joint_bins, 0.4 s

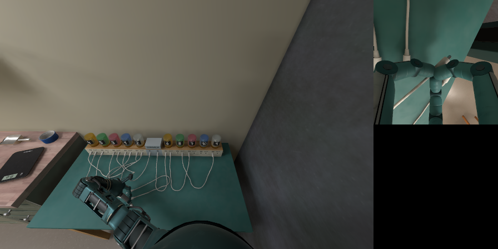R joints -78 34 64 -33 -102 -136, 220 374 50, -13 -50 -86, -93 -25 28, 0, tips 0 -10 138, 5 3 134, -9 5 138. Torso joints 720. Base. Head 17 43. Camera 109 25 801, 70 22 -68, 30 -96 0

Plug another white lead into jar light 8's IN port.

154 126 139 142 120 160 11 128 128 128 128 128 128 128 128 128 128 128 128 128 128 128
